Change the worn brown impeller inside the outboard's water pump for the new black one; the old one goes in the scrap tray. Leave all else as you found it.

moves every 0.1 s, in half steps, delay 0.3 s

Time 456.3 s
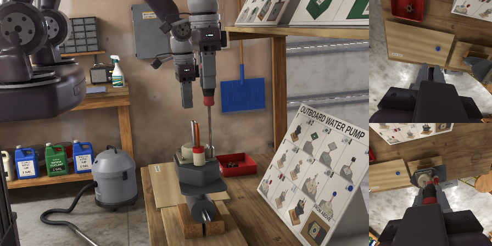C513 R510539501500600500504500400030e459438485 L495566578500600500514500401019e449456572

R497498500501622498500
R497498500501622498500
R497498500501622498500
R499498502501620498500
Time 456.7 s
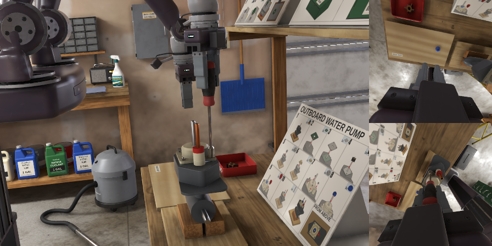C513 R510539501500600499424500435030e459438485 L496566578500600500514500401019e449456572

R499498502500622497500
R499498502500624497500
R497498500500622497500
R497498500501594498500
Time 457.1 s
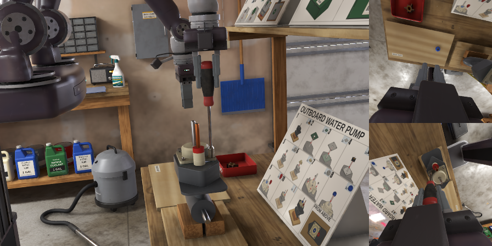C513 R510539501500600499401500517030e459438485 L496566578500600500514500401019e449456572

R497498500501548498500
hold
hold
hold
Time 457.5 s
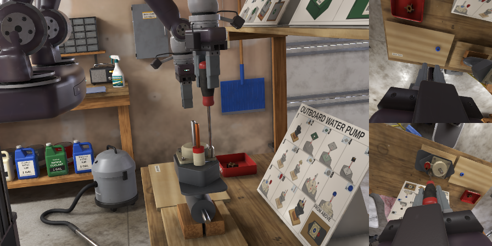C513 R510539501500600499446500584030e459438485 L496566578500600500514500401019e449456572

R499498502501500498518
hold
R498498499
hold
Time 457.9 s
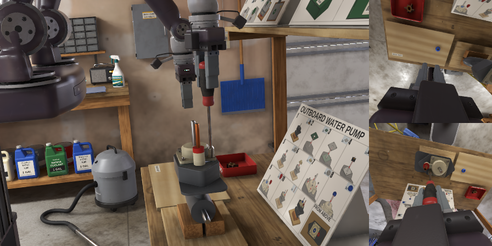C513 R510539501500600499451501587030e459438485 L495566578500600500514500401019e449456572

R497498497500474500500
R497498500500430500500
R497498500502400501500
R497498500502388501500
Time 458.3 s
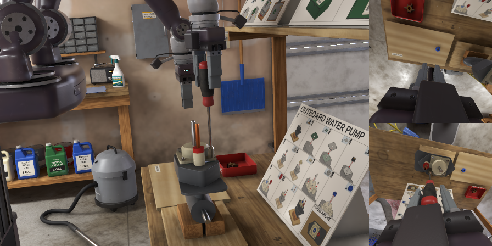C513 R510539502500600500451500587048e458438485 L496566578500600500514500401019e449456572

R498498499502384501500
R498498499502386501500
R497498500500386500500
R497498500500386500500
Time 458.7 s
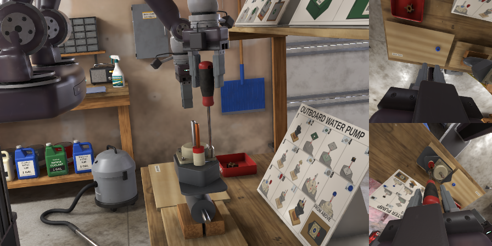C513 R510538502500600500409500541048e458437485 L495566578500600500514500401019e449456572

R496498499502386501500
R497500497502388501500
R498500499502388501500
R498498499502386501500
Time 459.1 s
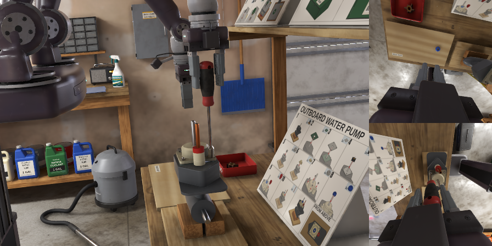C513 R510538502501600500409500460048e458437485 L496566578500600500514500401019e449456572

R497498500500386500500
R497498500500386500500
R497498500500386500500
R498498499502386501500
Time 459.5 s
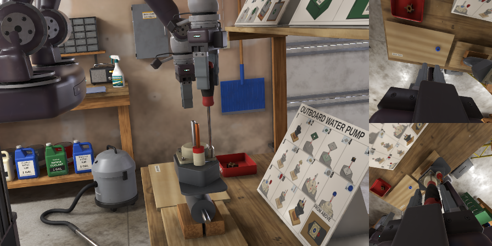C513 R510539502500600501468500405048e459438485 L496566578500600500514500401019e449456572

R497498497502386501500
R497498497500386500500
R497498500500386500500
R497498500500384500500
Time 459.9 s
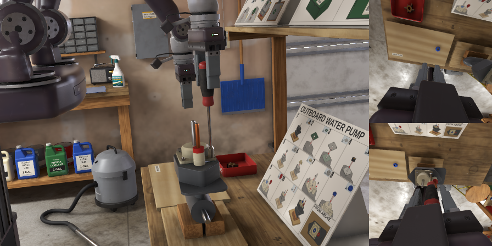C513 R510538502500600500549500413048e459438485 L495566578500600500514500401019e449456572

R497498500502384501500
R498498499502388501500
R498498499500386500500
R497500497500386500500
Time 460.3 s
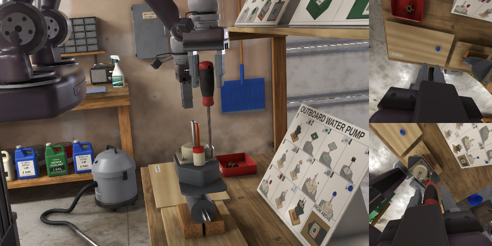C513 R510538502500600500598500478048e459438485 L496566578500600500514500401019e449456572

R496500499500388500500
R497498500502386501500
R497498500502386501500
R498498499503386500500
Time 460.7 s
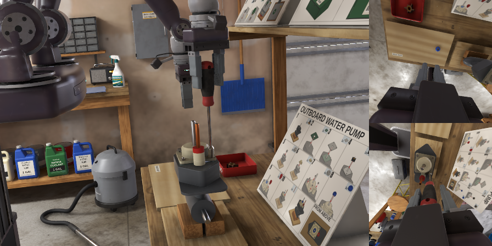C513 R510538502500600500582501557048e459438485 L496566578500600500514500401019e449456572

R498498499501412498460
R498498499500456500460
R497498500500488500460
R496498499500500500490
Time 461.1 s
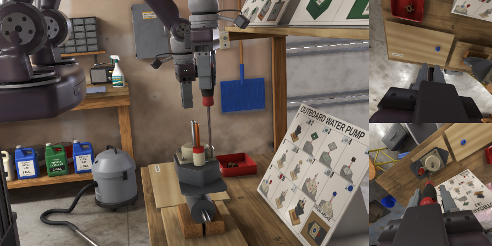C513 R510539502500600500513500599048e459438485 L496566578500600500514500401019e449456572

R496498499500526500490
R497498497500570500490
R498498499500602500500
R497498500500614500500
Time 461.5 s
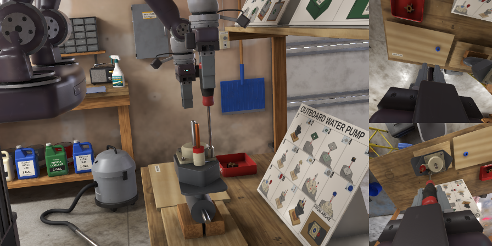C513 R510538502500600500493501600032e458437485 L496566578500600500514500401019e449456572

R497498500500614500500
R497498500500612500500
R497498500500614500500
R496498502500614500500
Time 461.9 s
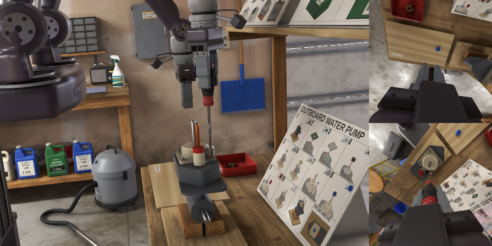C513 R510538501500600500554500584032e458438485 L496566578500600500514500401019e449456572

R496498502500614500500
R497498500501614498500
R497498500503614500500
R497498500503612500500
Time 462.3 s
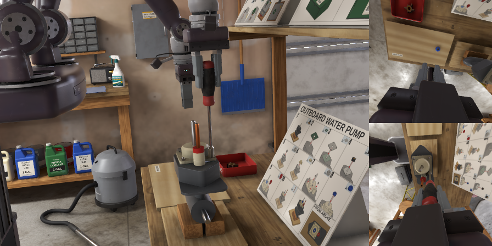C513 R510538501500600499599500517032e458438485 L496566578500600500514500401019e449456572

R497498503501614498500
R497498503501616498500
R499498502501612498500
R499498502501612498500
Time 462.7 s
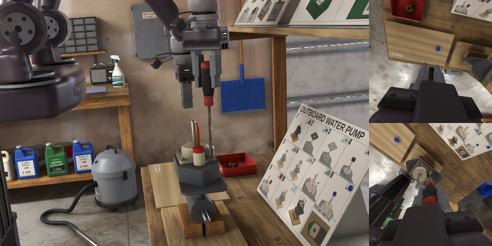C513 R510538501500600499579500439032e459438485 L495566578500600500514500401019e449456572

R499498502503614497500
R497498500503614497500
R500498500503614497500
R499498502501614498500
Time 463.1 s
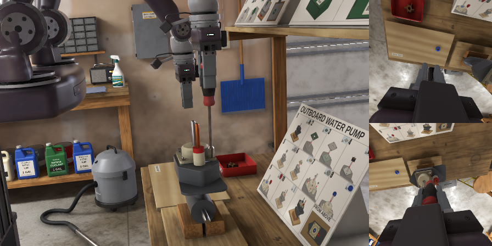C513 R510538501499600499507499400032e459438486 L495566578500600500514500401019e449456572

R499498502500614497500
R499498502500612497500
R498498499500614497500
R498498499500614497500
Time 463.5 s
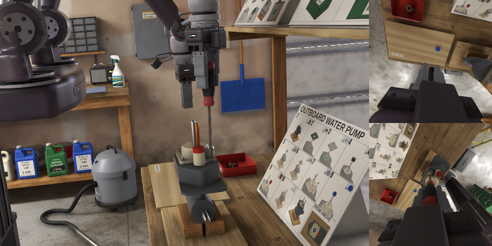C513 R510538501499600500431499427032e459438485 L495566578500600500514500401019e450456572

R498498499500614497500
R498498499500614497500
R497498500500612497500
R497498500498612499500
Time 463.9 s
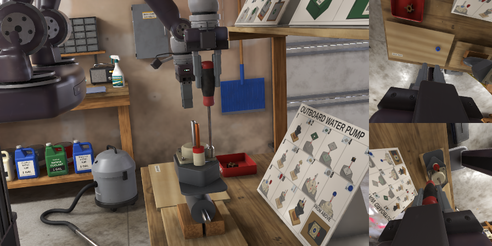C513 R510538502499600500400499502032e459438485 L495566578500600500514500401019e449456572

R497498500498590499500
R498498499498544499500
R498498499500512500500
hold
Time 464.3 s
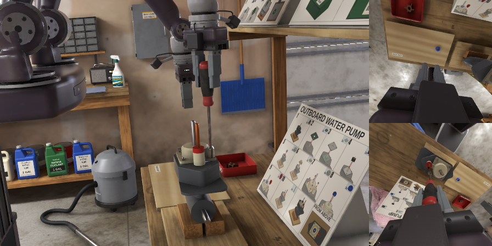C513 R510538502500600500434500575032e458438485 L495566578500600500514500401019e449456572

hold
R496498499498500499516
hold
hold
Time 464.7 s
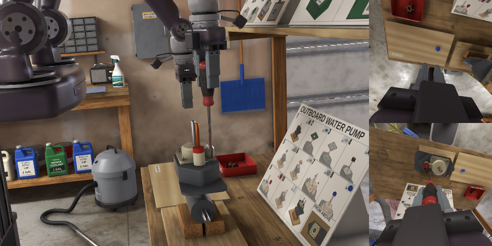C513 R510538502500600500450500587032e459438485 L496566578500600500514500401019e449456572

hold
R498500499500472500500
R498500499502426501500
R498500499502392501500
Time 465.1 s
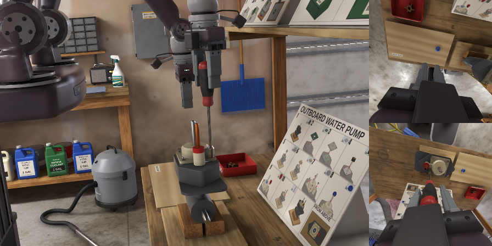C513 R510538502500600499450501587048e458437485 L495566578500600500514500401019e449456572

R497498500503380500500
R497498500502380501500
R497498500500378500500
R497500500500380500500
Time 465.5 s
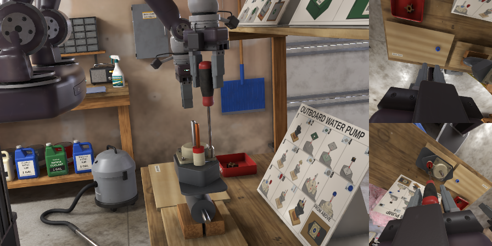C513 R510539501500600500417500555048e459438485 L496566578500600500514500401019e449456572

R498498499502380501500
R498498499502378501500
R498498499502378501500
R496498499502378501500
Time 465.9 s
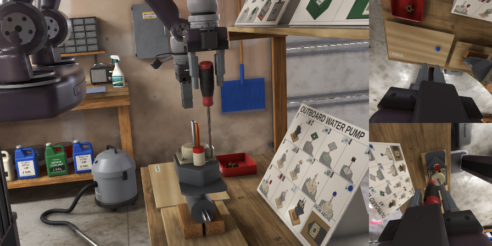C513 R510539502501600500404500470048e458438485 L495566578500600500514500401019e449456572

R496498499502378501500
R497498500500380500500
R498500499500378500500
R498500499502380501500
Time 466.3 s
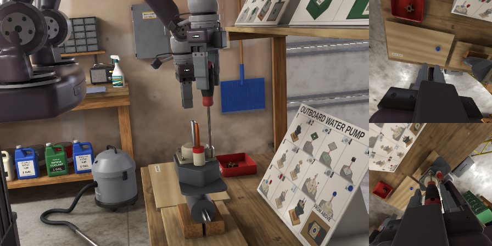C513 R510539502500600500463500407048e459438485 L496566578500600500514500401019e449456572

R498498499502378501500
R497498500500378500500
R496498499500376500500
R496498499500378500500
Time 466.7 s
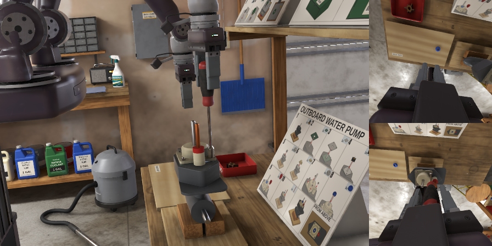C513 R510539502500600500549501413048e459438485 L495566578500600500514500401019e449456572

R498498499502380501500
R498498499502378501500
R498498499500378500500
R497498500501378498500
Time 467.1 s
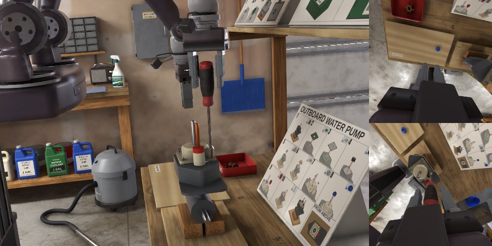C513 R510539502500600500599500483048e459438485 L496566578500600500514500401019e449456572

R497498500502380501500
R497498497500404500460
R497498497500452500460
R497500500500488500468
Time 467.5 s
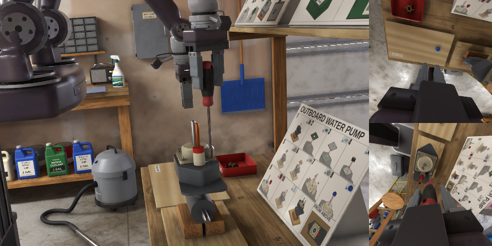C513 R510539502500600500575500566048e459438485 L496566578500600500514500401019e449456572

R498500499500500500500
hold
hold
hold
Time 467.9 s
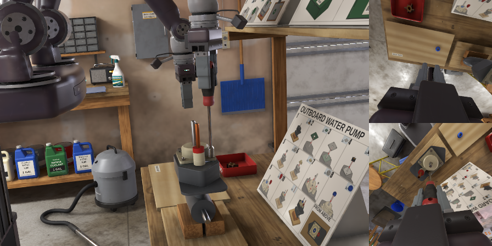C513 R510539502500600499540501592032e459438485 L495566578500600500514500401019e449456572

hold
hold
R497498500500548500500
R497498500498594499500
R497498500498614499500
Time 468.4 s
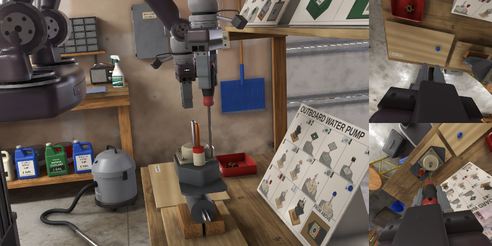C513 R510539501500600500540501592032e459438485 L495566578500600500514500401019e450456572

R497498497501616498500
R497498497501616498500
R497498500500616500500
R499498502500614500500
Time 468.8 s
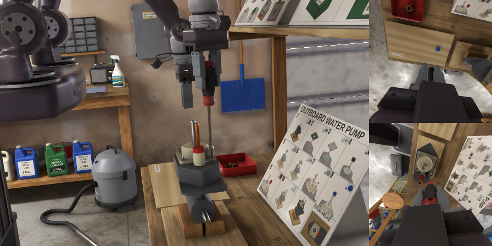C513 R510539502500600499587500549032e459438486 L496566578500600500514500401019e449456572

R497498500500618500500
R497498500500618500500
R497498500500618500500
R497498500501616498500
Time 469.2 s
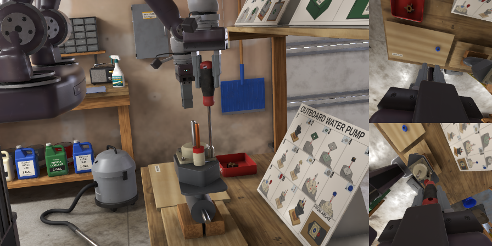C513 R510539501500600500594500467032e459438485 L496566578500600500514500401019e449456572

R497498500501612498500
R497498500501584498500
R499498502501554498500
R499498502503540500500
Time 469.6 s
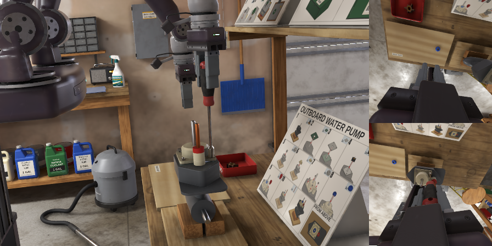C513 R510539501500600499537500407032e459438485 L496566578500600500514500401019e449456572

R499498502503538500500
R499498502501536498500
R496498502501536498500
R496498502501538498500
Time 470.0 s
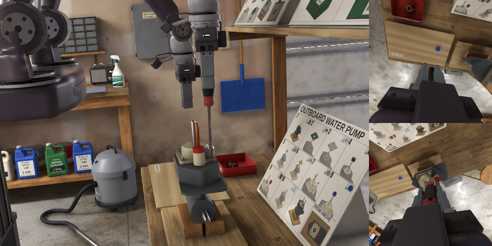C513 R510539501500600500496500400032e459438485 L496566578500600500514500401019e449456572

R499498502501538498500
R499498502503538500500
R499498502503538500500
R497498500501538498500
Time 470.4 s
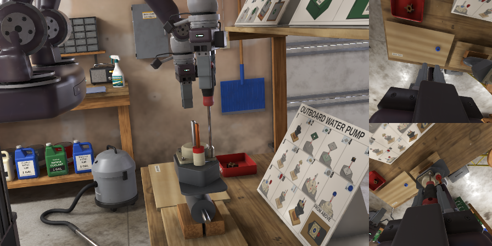C513 R510539501500600499469499405032e458438485 L495566578500600500514500401019e449456572

R497498500501536498500
R499498502501528498500
R499498502501520498500
R497498500500492500500
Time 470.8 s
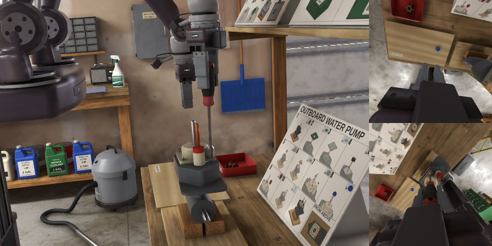C513 R510539501500600499445499416032e459438486 L496566578500600500514500401019e449456572

hold
hold
hold
hold
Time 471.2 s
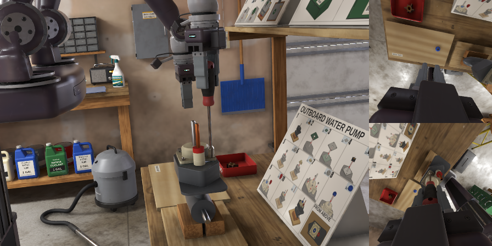C513 R510539501500600499442499419032e459438485 L495566578500600500514500401019e450456572

R497490497
R498482499
R497472500
R497464500500492500500
R497454497502456501500
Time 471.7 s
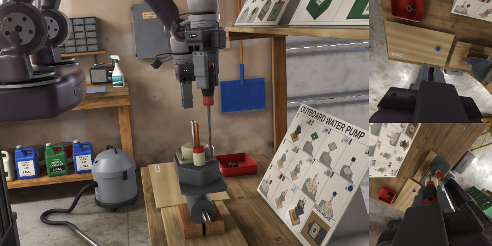C513 R510538501500600499442499418032e458437485 L496566578500600500514500401019e449456572

R497452497503416500500
R495466503503394500500
R491488511502390501500
R491498524500390500500
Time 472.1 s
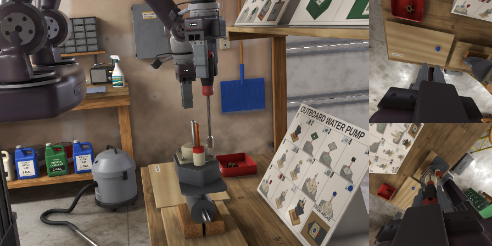C513 R510531501500600500453500412032e455435484 L496566578500600500514500401019e449456572

R488498534500392500500
R480498540500392500500
R473498543502392501500
R466498539502390501500
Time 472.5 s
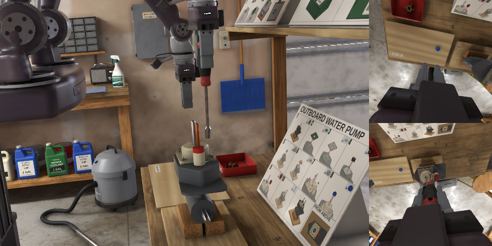C513 R509527504500600501530500404032e453433485 L495566578500600500514500401019e450456572

R461498533502392501500
R454498522500392500500
R450498514500390500500
R449496505500392503500
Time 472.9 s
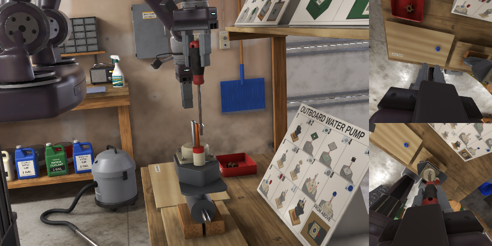C513 R504527513500600500589500455032e451433488 L496566578500600500514500401019e449456572

R452496499500392503500
R458498497502392501500
R467500496502392501500
R478510495502392501500
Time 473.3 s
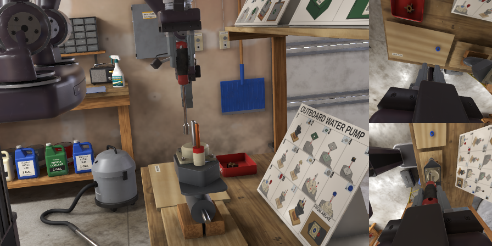C513 R494527516500600500595500532032e445430488 L495566578500600500514500401019e450456572

R488520498500396500500
R496520499500420500500
R498512499500446500500
R497502497500474500500
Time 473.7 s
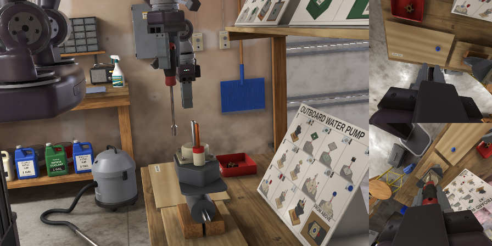C513 R488528516500600500543500590032e441429487 L495566578500600500514500401019e450456572

R496498499
hold
R498498499500500500500
R498498499
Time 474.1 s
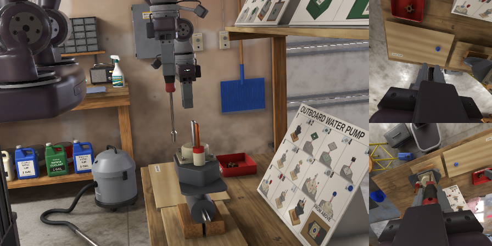C513 R487531516500600500501500600032e442430488 L496566578500600500514500401019e450456572

hold
hold
hold
hold
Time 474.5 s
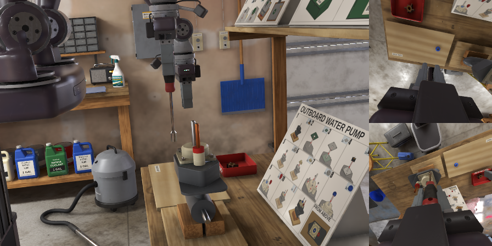C513 R487531516500600500501500600032e442430488 L495566578500600500514500401019e450456572

hold
R510504500
R521510499
R516514500
R506514499
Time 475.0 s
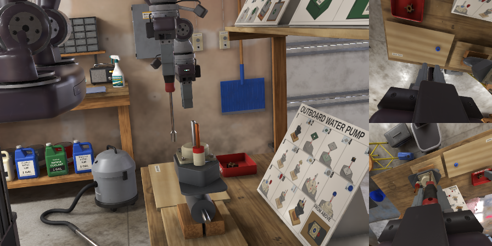C513 R487531516500600500501500600032e442430488 L495566578500600500514500401019e450456572

R497510497500498500500
R494506498
hold
hold
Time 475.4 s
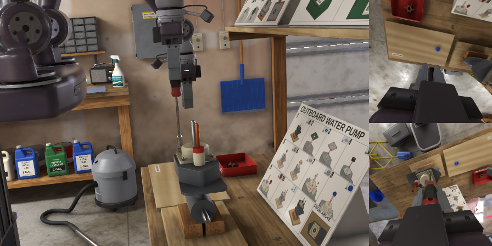C513 R491535516500600499501501600032e445432489 L496566578500600500514500401019e450456572

hold
hold
hold
hold
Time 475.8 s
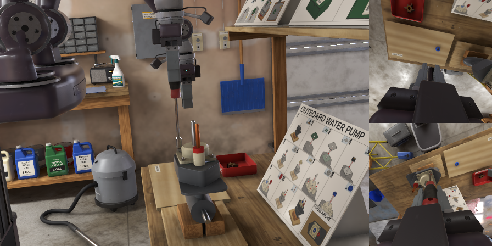C513 R490535516500600499500501600032e446432490 L495566578500600500514500401019e450456572

R498498496
hold
hold
hold
R497500500
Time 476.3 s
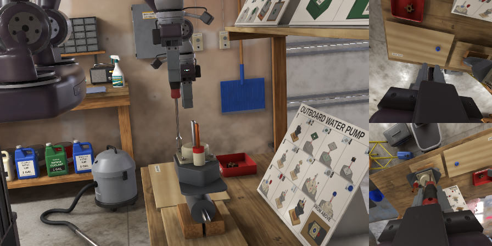C513 R491535516500600499500501600032e446432490 L496566578500600500514500401019e450456572

R497502503
R497504503
R497506500
R497506497
R498498499
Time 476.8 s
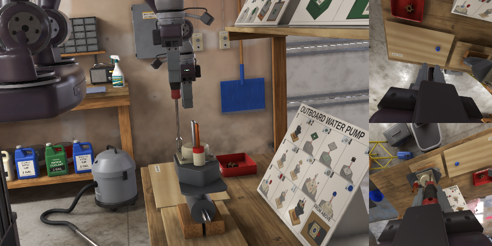C513 R491536516500600499500501600032e446432490 L496566578500600500514500401019e450456572

R497496497
hold
hold
hold
